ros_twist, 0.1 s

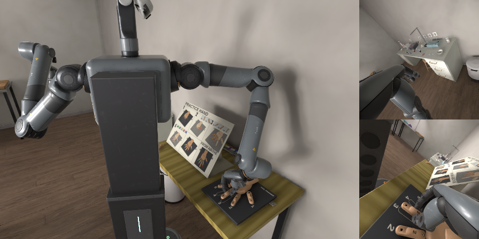R -70 -399 51, 0 1 -100, 86 50 1, 11, tips 18 32 123, 25 60 125, 6 60 123, -14 43 56. L 374 450 440, 0 0 -100, -100 0 0, 96, tips 17 13 122, 29 -106 123, 6 -107 125, -18 -107 121. Base. Camera -716 -105 716, 91 -9 -42, -10 -99 0

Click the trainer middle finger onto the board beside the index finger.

right_twist: {linear: {x: 0.005, y: -0.005, z: -0.018}, angular: {x: 0.00, y: 0.00, z: 0.00}}
right_gripper: {position: 0.000}
right_thumb: {thumb_x: 0.000, thumb_y: 0.000, thumb_z: 0.000}
right_index: {index_x: 0.000, index_y: 0.000, index_z: 0.000}
right_middle: {middle_x: 0.000, middle_y: 0.000, middle_z: 0.000}
right_ring: {ring_x: 0.000, ring_y: 0.000, ring_z: 0.000}
left_twist: {linear: {x: 0.000, y: 0.000, z: 0.000}, angular: {x: 0.00, y: 0.00, z: 0.00}}
left_gripper: {position: 0.096}
left_thumb: {thumb_x: 0.000, thumb_y: 0.000, thumb_z: 0.000}
left_index: {index_x: 0.000, index_y: 0.000, index_z: 0.000}
left_middle: {middle_x: 0.000, middle_y: 0.000, middle_z: 0.000}
left_ring: {ring_x: 0.000, ring_y: 0.000, ring_z: 0.000}
cmd_vel: {linear: {x: 0.000, y: 0.000}, angular: {z: 0.00}}
